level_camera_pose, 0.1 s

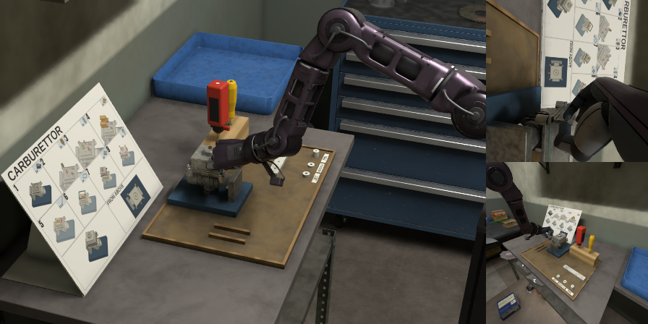R -39 981 1558, -24 70 68, -97 -10 -23, 0, tips 14 29 90, 16 46 92, 6 36 59, -8 35 52, -18 34 47. Base. Camera 2002, 1 53 85, 100 -1 0
R490745639476570568403490477000t500500500i500500500m500500500r500500500l500500500 B500500500

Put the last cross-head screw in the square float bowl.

R490746639476570567403490477000t500502499i500499499
